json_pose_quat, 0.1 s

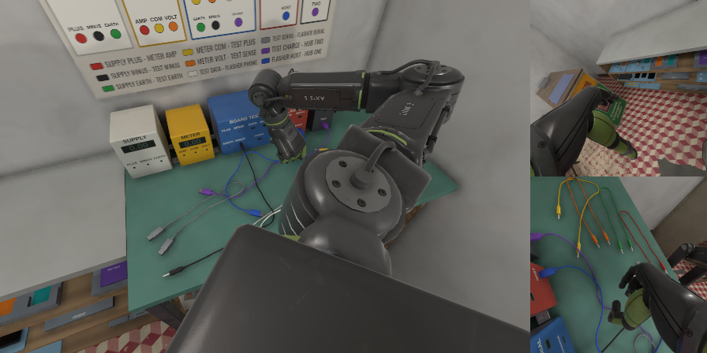R 205 -569 79, 33 -25 -91, -92 14 -38, 14, tips 17 26 106, 18 67 108, 6 44 74, -10 41 66, -22 39 60. L 331 326 259, 0 0 -100, -100 0 0, 96, tips 15 12 123, 21 -106 124, 4 -106 125, -13 -107 122, -28 -104 102. Base. Head -67 50. Camera 50 -72 575, 26 -60 -76, -92 -39 0
{"right": {"position": [0.205, -0.569, 0.079], "rotation": [0.049, -0.621, 0.754, -0.209], "gripper": 0.014, "thumb": [0.017, 0.026, 0.106], "index": [0.018, 0.067, 0.108], "middle": [0.006, 0.044, 0.074], "ring": [-0.010, 0.041, 0.066], "little": [-0.022, 0.039, 0.060]}, "left": {"position": [0.331, 0.326, 0.259], "rotation": [0.002, 0.707, -0.707, 0.000], "gripper": 0.096, "thumb": [0.015, 0.012, 0.123], "index": [0.021, -0.106, 0.124], "middle": [0.004, -0.106, 0.125], "ring": [-0.013, -0.107, 0.122], "little": [-0.028, -0.104, 0.102]}, "base": [0.000, 0.000, 0.000], "head": [-1.166, 0.864]}

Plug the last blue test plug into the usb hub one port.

{"right": {"position": [0.213, -0.535, 0.076], "rotation": [0.035, -0.530, 0.821, -0.212], "index": [0.017, 0.068, 0.108], "little": [-0.021, 0.040, 0.059]}}
